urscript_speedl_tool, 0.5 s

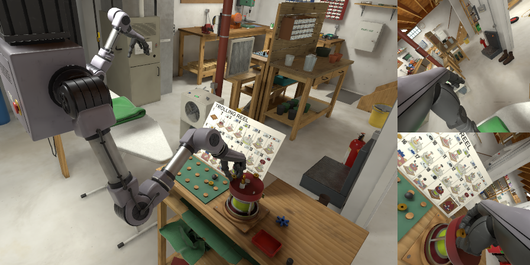R 182 646 781, 24 95 -21, 77 -5 64, 16, tips 15 32 124, 22 64 124, 5 62 125, -11 40 61, -27 38 56. L -310 390 1479, 0 100 0, -73 0 -68, 96, tips 15 12 123, 26 -105 124, 5 -106 125, -16 -106 122, -40 -102 103. Base. Camera 805, 4 51 86, 100 -7 0

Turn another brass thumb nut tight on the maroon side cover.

speedl(in_tool([0.001, 0.003, 0.000, 0.62, -0.08, 1.79]), a=5) # right
rq_move(249) # right
set_thumb([-0.003, -0.025, 0.009]) # right
set_index([0.000, 0.011, 0.003]) # right
set_middle([0.000, 0.012, 0.006]) # right
set_ring([0.000, 0.000, 0.000]) # right
set_little([0.000, 0.000, -0.002]) # right
speedl(in_tool([0.000, 0.000, 0.000, 0.00, 0.00, 0.00]), a=5) # left
rq_move(0) # left
set_thumb([0.000, 0.000, 0.000]) # left
set_index([0.000, 0.000, 0.000]) # left
set_middle([0.000, 0.000, 0.000]) # left
set_ring([0.000, 0.000, 0.000]) # left
set_little([0.000, 0.000, 0.000]) # left
set_base([0.000, 0.000, 0.000])
